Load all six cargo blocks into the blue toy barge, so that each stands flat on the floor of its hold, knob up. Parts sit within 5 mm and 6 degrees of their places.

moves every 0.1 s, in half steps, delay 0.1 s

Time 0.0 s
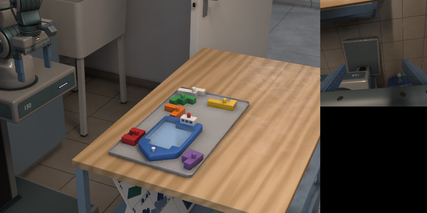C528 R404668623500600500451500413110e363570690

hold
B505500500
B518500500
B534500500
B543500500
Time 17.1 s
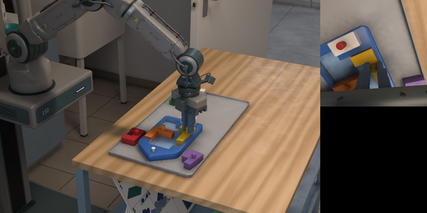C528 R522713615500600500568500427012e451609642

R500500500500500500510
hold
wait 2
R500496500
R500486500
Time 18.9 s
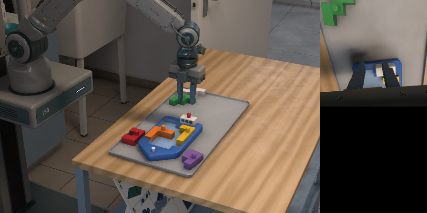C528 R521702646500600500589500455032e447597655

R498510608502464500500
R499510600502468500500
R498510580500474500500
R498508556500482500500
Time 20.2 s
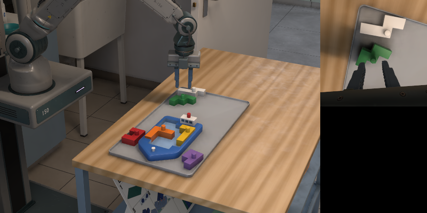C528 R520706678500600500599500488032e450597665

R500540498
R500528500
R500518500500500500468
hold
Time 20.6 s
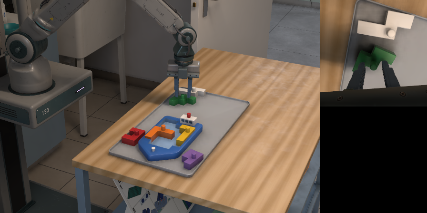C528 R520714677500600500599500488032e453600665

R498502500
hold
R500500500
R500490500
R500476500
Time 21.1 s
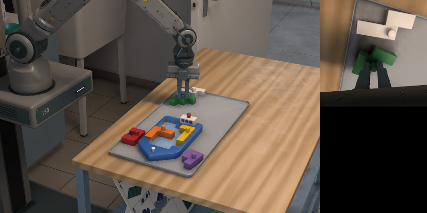C528 R520715677500600500599500488013e454601665

R500458500
R500448498
R497444488502508500500
R496444474502518500500
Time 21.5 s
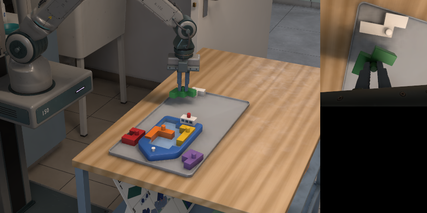C528 R520706677500600500599500487013e450597665

R492452450500534500500
R489462429500552500500
R485478409500566500500
R483494399500572502500
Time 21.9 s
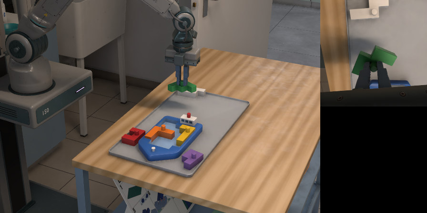C528 R517696662500600500588500453013e443592662

R482500395500574502500
R482502395500574500500
R482502395498574500500
R482504397498572500500
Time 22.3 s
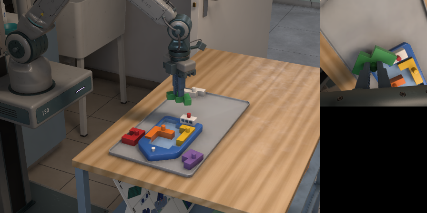C528 R514697643500600500556500417013e441592658

R485508405500568500500
R486510417500560500500
R489510437500544500500
R493508460500528500500
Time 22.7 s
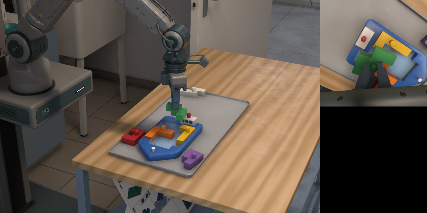C528 R511699623500600500509500400013e442595652

R497504480498514500500
hold
R500500502500500500500
hold
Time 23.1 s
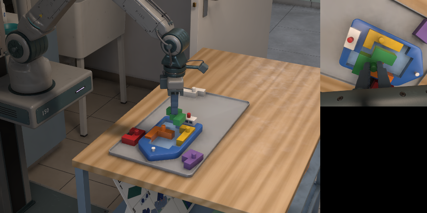C528 R511699620500600499503500400013e443595652

R500502500
R500516500
R500530500500502500500
R498534500
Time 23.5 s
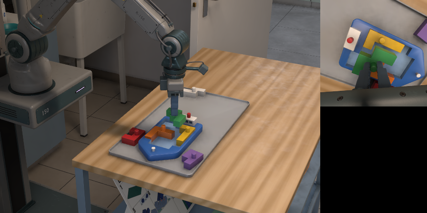C528 R510701620500600500502500400013e443596652

R500528500
R500524500
R500522500
R500520500
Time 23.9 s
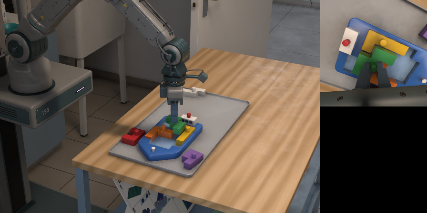C528 R511707620500600500502500400013e445598650

R498518502
R500518502
R500516500
R500514500
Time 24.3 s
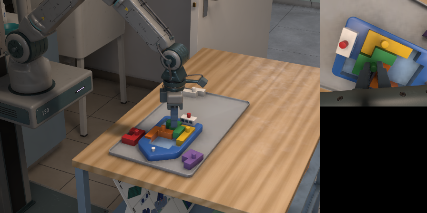C528 R511711620500600500502500400013e447600650

R500512500
R500506500
hold
hold
R500502500500500500510
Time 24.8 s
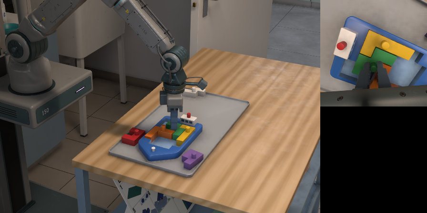C528 R510713620500600500502500400013e448601649

hold
hold
R500500500
R500494500
R500486500
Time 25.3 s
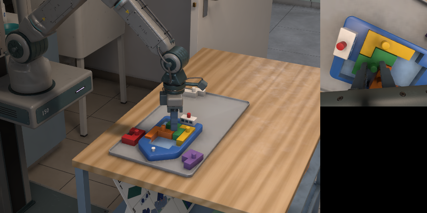C528 R510713620500600500502500400023e448601649

R500472500
R500460500
R502458494500502500509
R505464486500506500500
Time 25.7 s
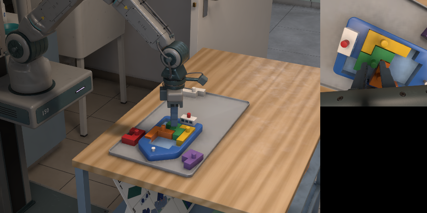C528 R510708620500600500502500400023e446598650

R510476467500516500500
R518484445500526500500
R525492426500534500500
R528498416500538500500
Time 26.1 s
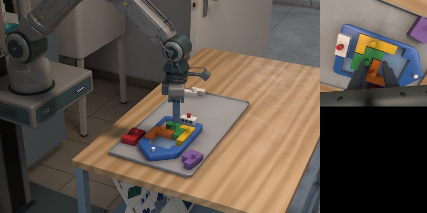C528 R513702612500600500488500401032e447601647

R530502412500542500500
R531506407500542500500
R530510412500540500500
R526514420500538500500
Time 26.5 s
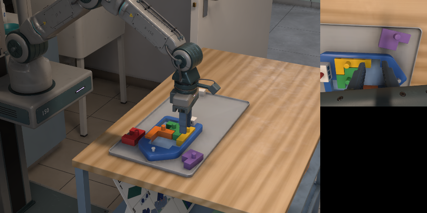C528 R519702595500600500462500408032e452611641

R519512436500530500500
R515508455500520498500
R508504475500512498500
R503502490
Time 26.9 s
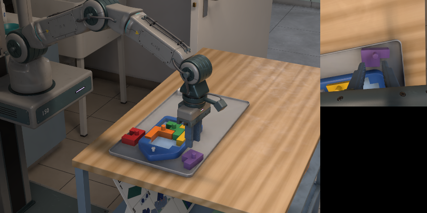C528 R524705581500600501441500419032e457625632

hold
hold
hold
R500518500
R500536500498500500500
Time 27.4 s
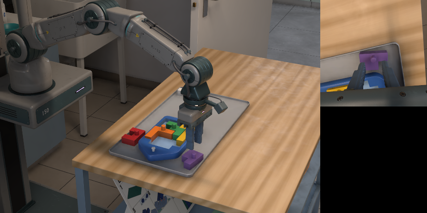C528 R524705580500600500440500420032e457626632

R500546500
R500540500
R500528500
R500516500500500500468
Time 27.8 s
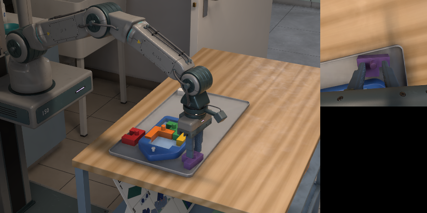C528 R524713580500600500440500420032e458629632

R500508500
hold
hold
R500500500
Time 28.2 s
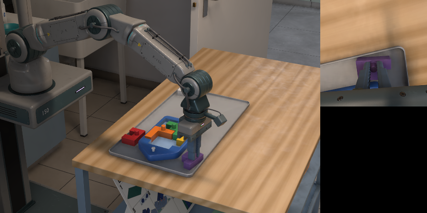C528 R524715580500600500440500420012e459630632

R500490500
R500478500
R500460500
R500448502500498500500
R496442506500490500500
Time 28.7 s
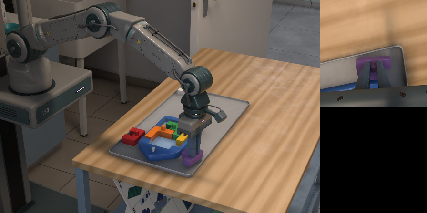C528 R524711580500600500440500420012e458628632

R491444513500478500500
R484450525500458500500
R475462538500438502500
R469478546500422502500
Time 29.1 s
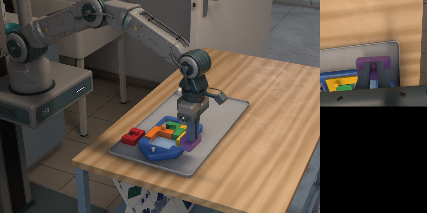C528 R523699583500600499455500411012e455619634

R466492551502412500500
R464498553502408500500
R464498555500408500500e463450519
R464500555500408500500
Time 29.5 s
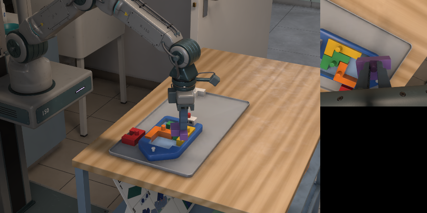C528 R514697595500600500523500403012e445604639

R466504555500410500500
R467508548500416500500
R471510542500426500500
R478508532500444500500
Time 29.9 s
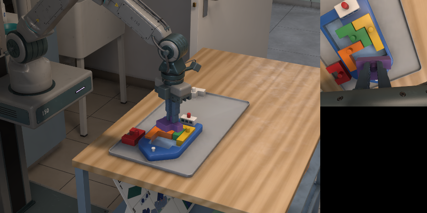C528 R508698605500600500572500431012e439598640

R485506521500464500500
R495504510500482502500
R498502502
hold
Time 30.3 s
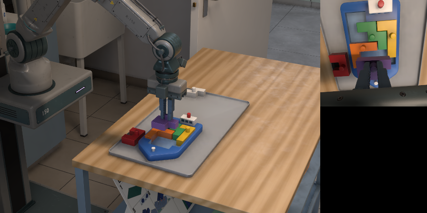C528 R505699610500600499589500455012e436596641

hold
hold
hold
R500516500500500498500
R500530502500498498500
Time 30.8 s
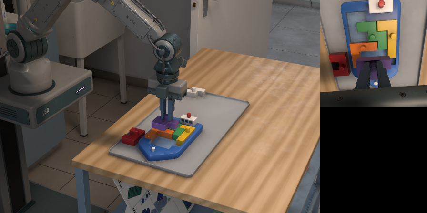C528 R505699609499600500589501455012e436596640

R500536500
R500530500
R500526500
R500522500
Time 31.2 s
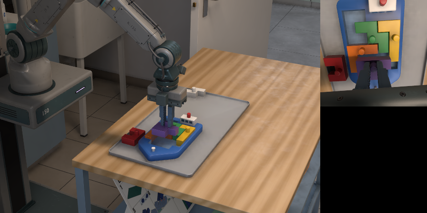C528 R505706610500600500590500456012e438598639

R500520500
R498518500
R500518502
R502516502
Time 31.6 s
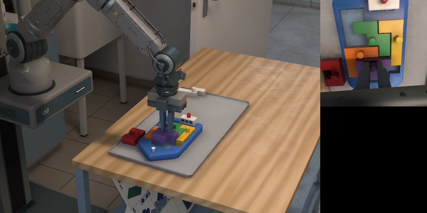C528 R505710610500600500590500456012e439600638

R502514502
R500510500
hold
hold
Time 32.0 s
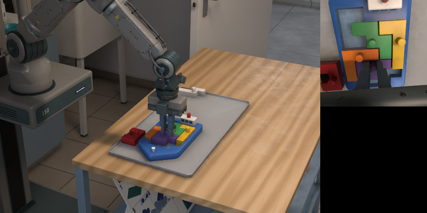C528 R505713610500600500590500456012e441601637

R498502500500500500510
hold
R500502500
hold
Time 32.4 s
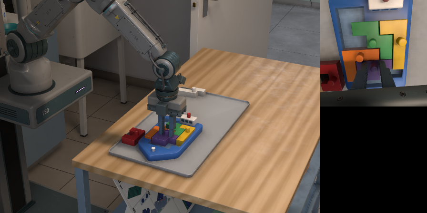C528 R505714610500600500590500456022e441602637

R500498500
R500490500
R500478500
R500466500
R498458500500502500510
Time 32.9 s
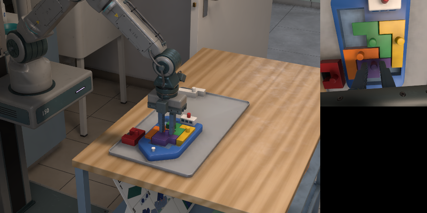C528 R505711610500600500590500456022e440601638

R490460501500504500500
R478470504500508500500
R452484507500518500500
R427494511500528500500
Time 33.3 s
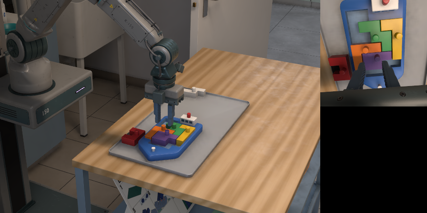C528 R501703610500600499588500452032e436596640

R413502514500532500500
R415508514500532500500
R436510509502524502500
R462508505502514502500
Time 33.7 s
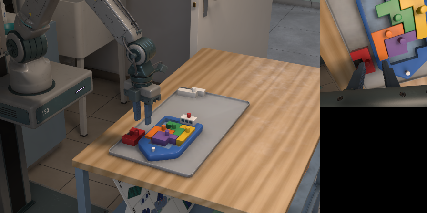C528 R484704613500600499575499433032e427588645

R484504501
R494502502500502500500
R500500500
hold
